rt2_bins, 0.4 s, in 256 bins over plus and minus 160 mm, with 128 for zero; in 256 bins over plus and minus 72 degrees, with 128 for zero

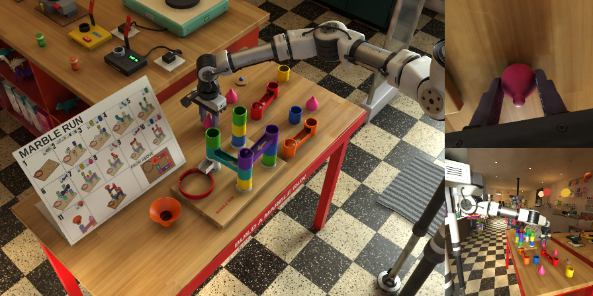R 874 -4 27, 0 0 -100, 97 -23 0, 40. Base. Camera 317 968 1145, 31 -59 -74, -89 -46 0

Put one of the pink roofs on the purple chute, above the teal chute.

0 127 129 196 128 128 128 252 128 128 128
